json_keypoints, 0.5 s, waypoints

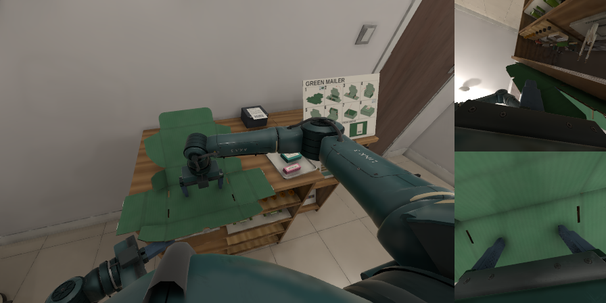R 454 -26 18, 8 0 -100, 2 -100 0, 110. L 312 91 16, 39 -90 -17, 92 40 -2, 0. Base. Head -15 42. Camera 108 -21 499, 72 -19 -67, -26 -97 0
{"right": {"points": [444.3, -26.3, 137.5, 452.4, 38.9, 17.9, 454.9, -90.9, 17.8]}, "left": {"points": [264.5, 199.6, 37.2, 320.7, 95.2, 16.2, 302.4, 87.2, 16.6]}, "base": [0.0, 0.0, 0.000], "head": [-0.261, 0.734]}

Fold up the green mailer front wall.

{"right": {"points": [445.1, -27.6, 126.2, 453.8, 37.8, 6.8, 454.7, -92.2, 6.3]}, "left": {"points": [317.6, 199.8, 89.2, 354.7, 92.4, 49.1, 334.9, 87.4, 49.4]}}
